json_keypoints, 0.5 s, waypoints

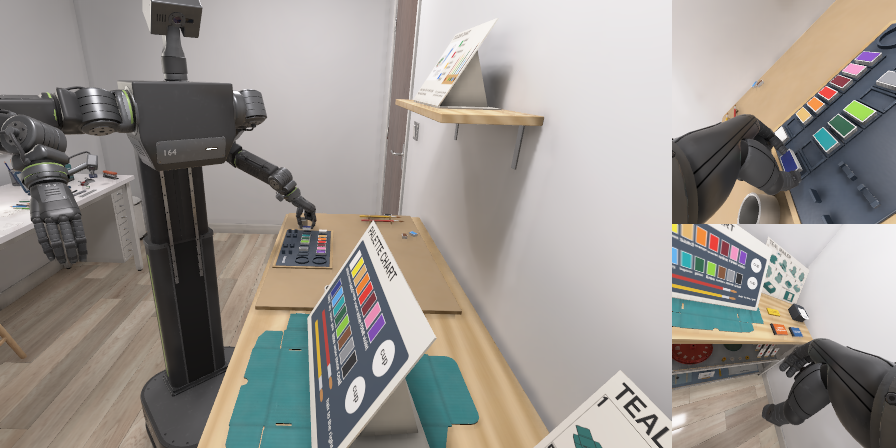R 461 -341 278, 0 0 -100, 100 2 0, 47, tips 13 9 104, 18 69 105, 3 69 105, -11 69 102, -23 71 92. L 120 397 45, 0 0 -100, -65 -76 0, 15, tips 13 -21 104, 12 -58 105, 5 -38 53, -8 -35 47, -18 -35 43. Base. Camera 1198 -380 563, -71 61 -36, 64 77 3
{"right": {"points": [461.7, -340.6, 398.1, 428.2, -341.1, 278.1, 494.8, -340.0, 278.0], "thumb": [12.6, 9.4, 104.5], "index": [17.7, 68.7, 105.2], "middle": [3.5, 68.6, 105.2], "ring": [-10.5, 68.9, 102.1], "little": [-23.0, 70.8, 91.5]}, "left": {"points": [119.6, 397.3, 165.5, 108.8, 384.3, 45.4, 131.4, 410.5, 45.6], "thumb": [12.8, -20.8, 104.5], "index": [12.1, -58.3, 105.2], "middle": [5.3, -37.7, 53.0], "ring": [-8.4, -35.1, 47.2], "little": [-18.5, -34.9, 43.1]}, "base": [0.0, 0.0, 0.000]}

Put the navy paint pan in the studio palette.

{"right": {"points": [461.9, -340.3, 398.1, 428.3, -341.0, 278.2, 494.8, -339.8, 278.0], "thumb": [12.5, 9.7, 104.5], "middle": [3.5, 68.7, 105.2], "ring": [-10.5, 69.4, 101.7], "little": [-22.7, 70.3, 91.4]}, "left": {"points": [119.5, 397.3, 154.1, 113.8, 390.9, 34.0, 127.0, 406.0, 34.3], "thumb": [13.9, -33.3, 101.0], "index": [13.9, -44.9, 102.0], "ring": [-8.4, -35.2, 46.9], "little": [-18.0, -34.1, 43.8]}, "base": [0.0, 0.0, 0.001]}
